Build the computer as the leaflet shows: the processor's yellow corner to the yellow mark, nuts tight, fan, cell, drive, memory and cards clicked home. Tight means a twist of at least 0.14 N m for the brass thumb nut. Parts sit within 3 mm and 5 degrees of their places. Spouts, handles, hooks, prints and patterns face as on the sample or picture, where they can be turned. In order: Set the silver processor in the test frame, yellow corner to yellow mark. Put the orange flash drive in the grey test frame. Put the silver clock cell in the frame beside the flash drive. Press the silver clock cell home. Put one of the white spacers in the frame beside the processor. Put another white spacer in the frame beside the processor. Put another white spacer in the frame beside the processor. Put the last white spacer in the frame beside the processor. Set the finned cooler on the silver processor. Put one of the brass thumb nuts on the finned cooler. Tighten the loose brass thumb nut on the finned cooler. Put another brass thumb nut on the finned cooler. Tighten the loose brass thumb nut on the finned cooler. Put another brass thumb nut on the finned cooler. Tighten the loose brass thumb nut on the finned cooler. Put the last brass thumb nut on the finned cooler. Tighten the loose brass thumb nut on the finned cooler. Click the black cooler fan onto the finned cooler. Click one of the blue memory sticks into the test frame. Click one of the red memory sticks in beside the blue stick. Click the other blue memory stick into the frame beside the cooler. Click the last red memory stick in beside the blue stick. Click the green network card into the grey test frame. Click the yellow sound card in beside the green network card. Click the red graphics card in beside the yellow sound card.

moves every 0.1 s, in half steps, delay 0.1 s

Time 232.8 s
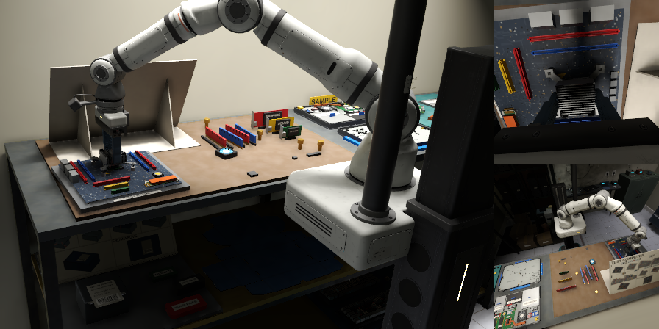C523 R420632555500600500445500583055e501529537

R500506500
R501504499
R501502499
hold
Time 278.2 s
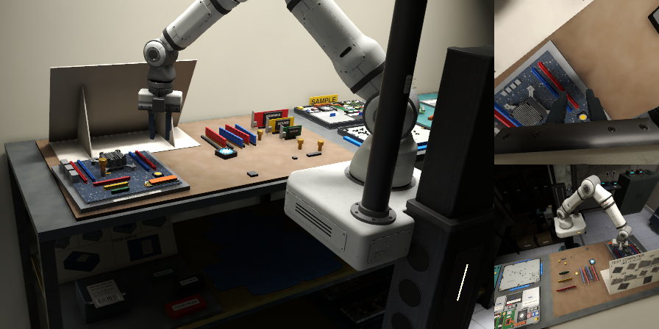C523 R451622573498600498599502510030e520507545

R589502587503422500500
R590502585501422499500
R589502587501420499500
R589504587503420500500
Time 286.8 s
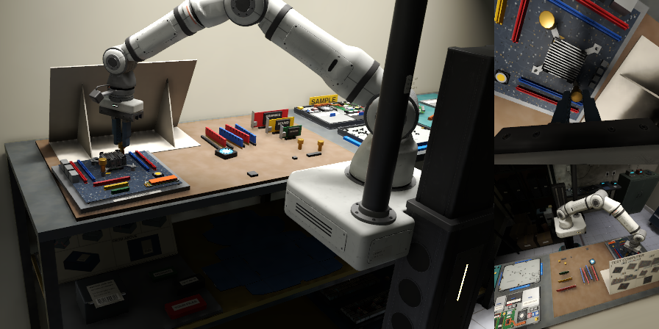C523 R423628569497600501414497551018e504526544

R500504500496606501500
R500504500497606503500
R500504500497606503500
R500504500496606501500
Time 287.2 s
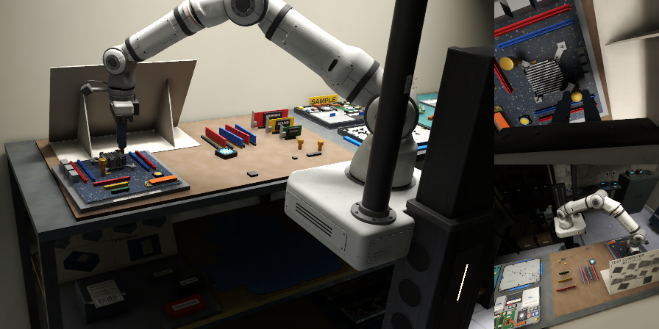C523 R423628569497600501473498596018e504526544

R500504500496606501500
R500504500497604500500
R500504500496604501500
R500504500496606501500
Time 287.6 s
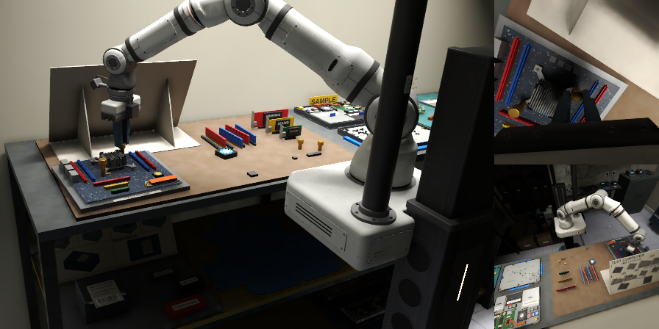C523 R423628569497600502548500588018e504526544

R500504500496606501500
R500504500496606501500
R500504500496606501500
R500504500497606503500
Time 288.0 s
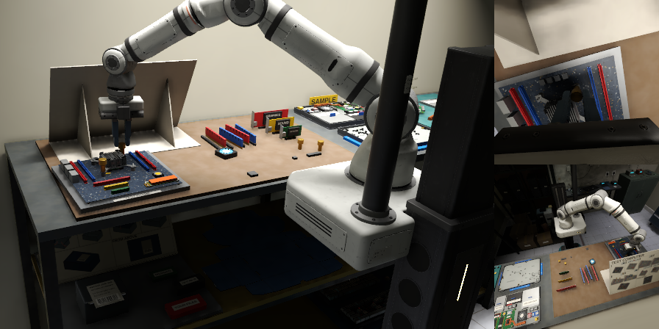C523 R423628569498600501596502529018e504526544

R500504500497604503500
R500504500497604503500
R500502500496606501500
R500502500496606501500
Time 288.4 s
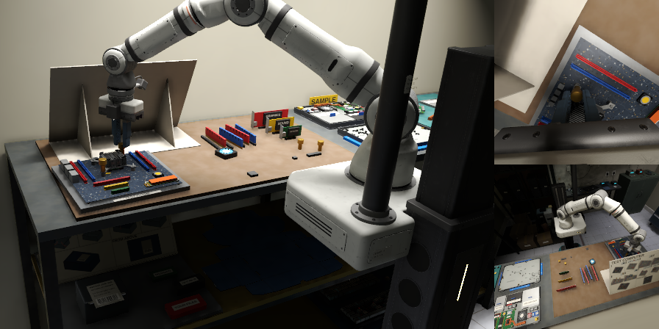C523 R423628569497600501589503454018e504526544

R500502500496606501500
R500502500499604501500
R500502500497598500500
R500502500497574500500
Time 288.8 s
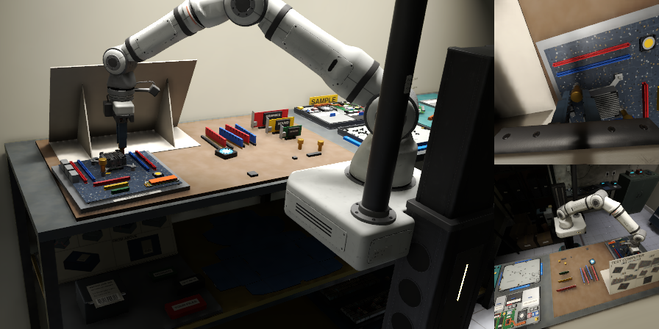C523 R423628569497600501530502405018e504526544

R500502500499544501510
R500502500500518500508
hold
R500502500500500500500
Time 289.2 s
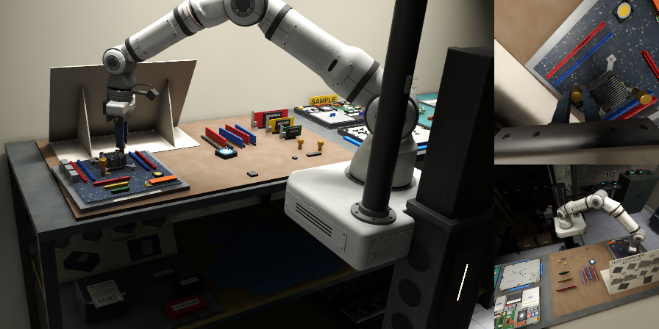C523 R423628569497600501493501400018e504526544

R500500500500496500500
R500498500500476500500
R500500500501452501500
R500500500503424500500
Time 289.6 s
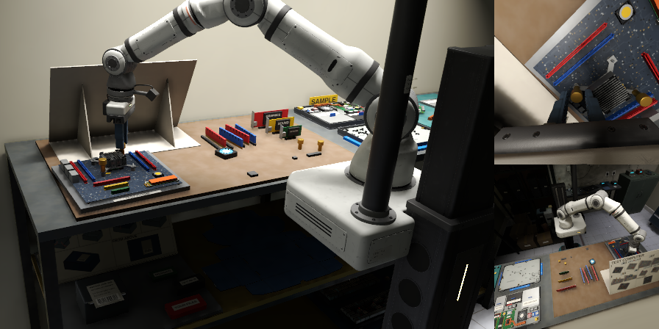C523 R423628569498600501500501400026e504527544

R501498499503400497500
R500500500503390497500
R500500500503388500500
R500500500503388500500
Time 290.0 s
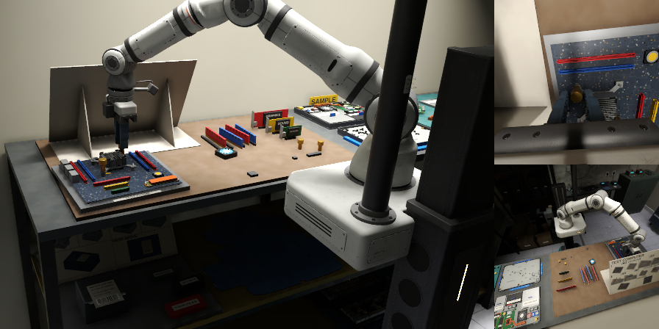C523 R423628569498600501563502422026e504527544

R501498499504388499500
R500500500503386497500
R500500500503386497500
R501500501503388500500
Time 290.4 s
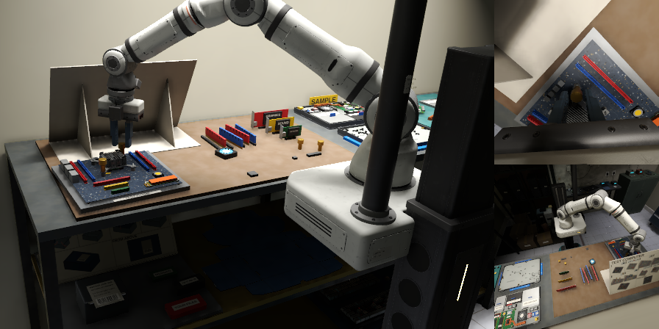C523 R423628569497600501600503495026e504526544

R500498500503388500500
R500498500503388497500
R500500500503388497500
R501502499504388499500
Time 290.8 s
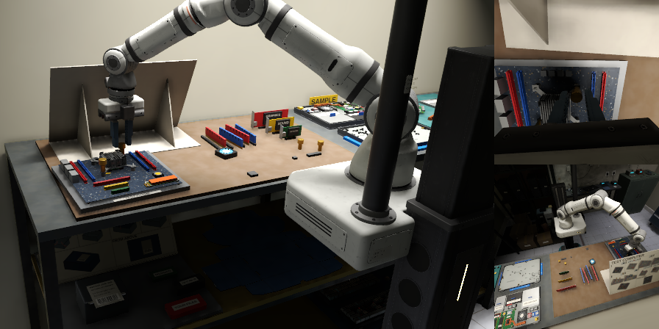C523 R423628569497600501571501571026e504527544

R501500499503388500500
R500498500504388499500
R499498501504388499500
R500500500503386497500
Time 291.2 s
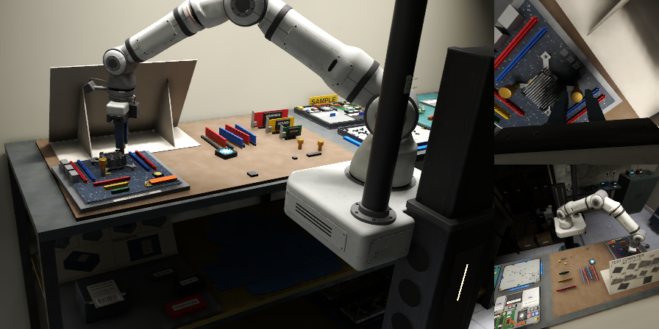C523 R423628569497600501495499600026e504526544

R501500499503386497500
R500500500503388500500
R500500500503388500500
R501500501504388499500
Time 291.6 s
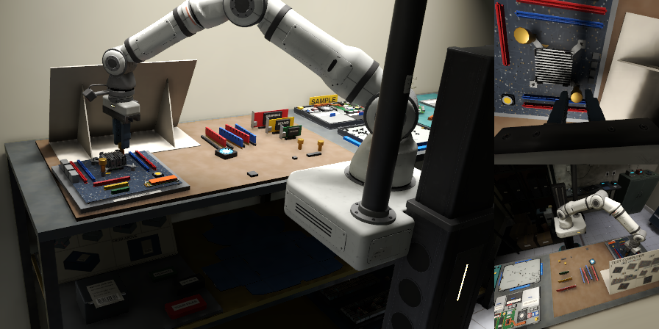C523 R423629569497600501422497563026e504526544

R500500500504388499500
R501498499503388497500
R501498499501388499500
R500500500503388500500
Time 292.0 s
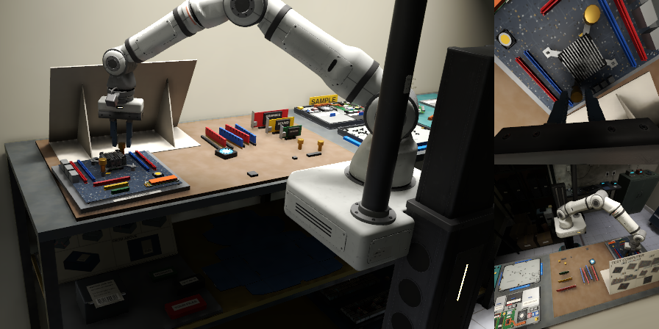C523 R423628569498600501401498485026e504527544

R499500501503392500500
R500500500503422500500
R500500500501456499500
R500500500500480500500
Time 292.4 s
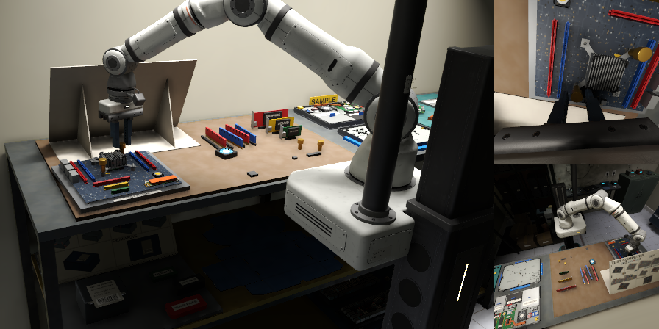C523 R423629569497600501437499422026e504526544

R499500499500494500500
hold
R500498500500502500487
hold
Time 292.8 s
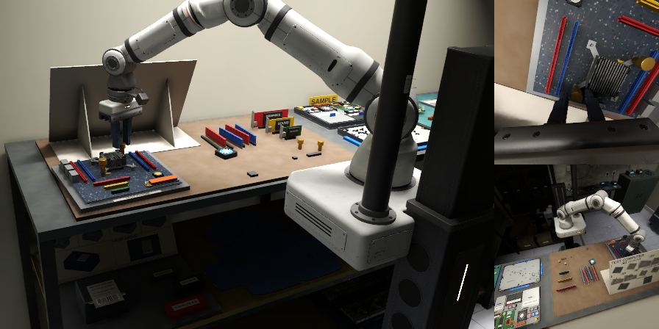C523 R423629569497600501444499417026e504527544

R500500500500500500500
hold
hold
hold
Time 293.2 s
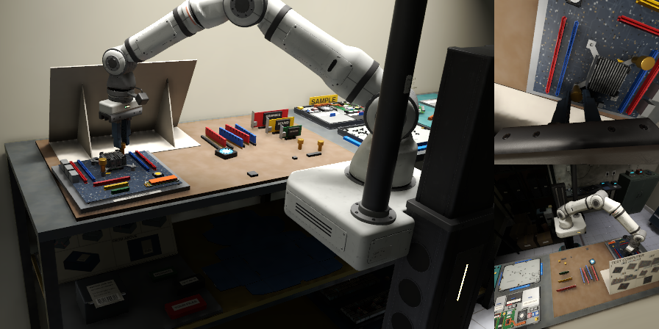C523 R423628569497600501444499417018e504527544

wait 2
R500500500500524500500
R500500500499550501500
R500500500499576501500
R500500500497594500500
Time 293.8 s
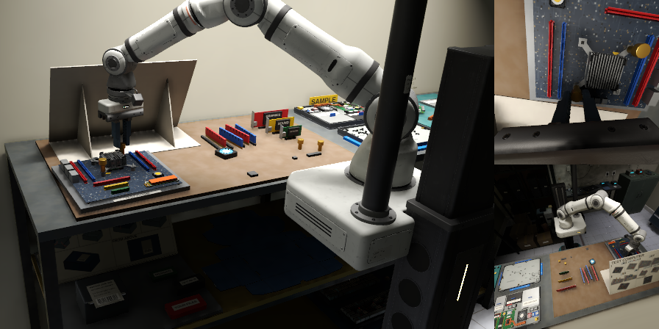C523 R423628569497600501425499434018e504527544

R500500500496602501500
R500500500497604503500
R499500499497604503500
R499500499497604503500
